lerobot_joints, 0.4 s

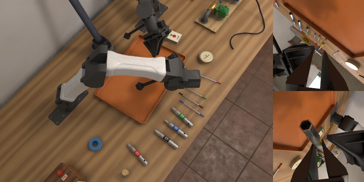R joints 40 42 65 73 32 -34, 292 62 99, -54 64 -54, -71 -1 71, 16. L joints 56 -36 147 20 116 60, 251 85 110, 74 -33 -59, -4 86 -52, 22. Camera 583 -318 947, -31 25 -92, 77 64 -9
{"right_j1.pos": 39.7, "right_j2.pos": 42.2, "right_j3.pos": 65.2, "right_j4.pos": 73.4, "right_j5.pos": 32.5, "right_j6.pos": -34.1, "right_grip.pos": 21, "left_j1.pos": 56.0, "left_j2.pos": -36.0, "left_j3.pos": 147.1, "left_j4.pos": 19.8, "left_j5.pos": 115.5, "left_j6.pos": 60.2, "left_grip.pos": 30}

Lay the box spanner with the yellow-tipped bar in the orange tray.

{"right_j1.pos": 38.3, "right_j2.pos": 30.3, "right_j3.pos": 88.5, "right_j4.pos": 52.1, "right_j5.pos": 35.0, "right_j6.pos": -18.2, "right_grip.pos": 8, "left_j1.pos": 54.3, "left_j2.pos": -40.2, "left_j3.pos": 144.1, "left_j4.pos": 26.7, "left_j5.pos": 115.5, "left_j6.pos": 58.7, "left_grip.pos": 30}
